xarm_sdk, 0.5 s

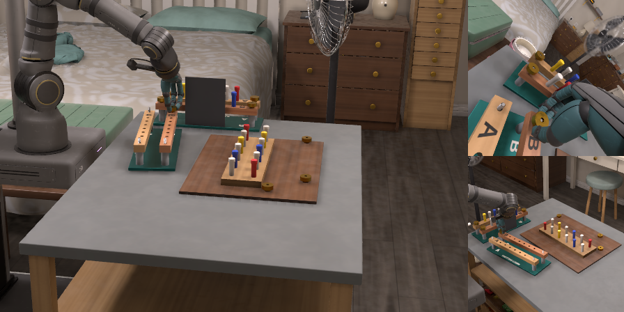R 393 71 79, -1 -2 -100, 23 97 -2, 18, tips 11 25 104, 18 56 105, 4 55 104. Base. Camera 834 -1861 662, -13 93 -34, 99 15 2
arm.set_servo_cartesian([393.4, 70.6, 78.9, -179.0, -0.2, 167.0])
arm.set_gripper_position(191)
arm.move_thumb(11.3, 24.6, 103.9)
arm.move_index(17.9, 55.6, 105.1)
arm.move_middle(3.7, 55.1, 104.4)
base.move(0.0, 0.0, 0.0)

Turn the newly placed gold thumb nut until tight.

arm.set_servo_cartesian([393.6, 71.1, 80.4, -179.9, 0.2, 102.0])
arm.set_gripper_position(30)
arm.move_thumb(14.5, 38.7, 99.7)
arm.move_index(16.8, 44.6, 102.1)
arm.move_middle(3.8, 50.1, 103.4)
base.move(0.0, -0.1, 0.0)
